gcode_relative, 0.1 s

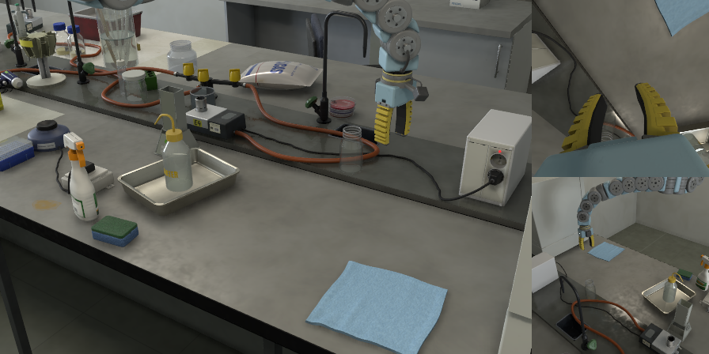R 753 176 1128, 0 0 -100, -77 -64 0, 50. Base. Camera 445 -1091 1727, 1 88 -48, 100 -3 -3

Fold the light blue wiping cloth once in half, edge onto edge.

G91 G1 X0.0 Y0.0 Z0.0 A0.0 B0.0 C0.0 S49.5
M100 (base) 8.8 14.2 -2.4
